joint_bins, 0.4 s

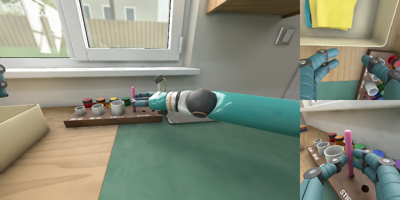R joints 41 43 -47 102 11 -15 133, 570 -40 87, 72 67 -18, 68 -73 -1, 7, tips 0 -13 145, 12 12 146, -12 11 146. L joints 103 81 -91 116 -85 72 56, 446 264 163, 18 -1 -98, 98 0 18, 42, tips 0 30 145, 12 -29 147, -12 -29 147. Torso joints 481. Base. Head -12 22. Camera 199 -19 233, 91 -19 -37, -21 -98 0

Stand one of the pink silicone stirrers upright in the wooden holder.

127 127 128 127 127 129 128 0 128 128 128 128 128 128 128 128 128 128 128 128 128 128 128 128 84 128 128 128 128 128 128 128 128 128 128 128 128 128 128 128
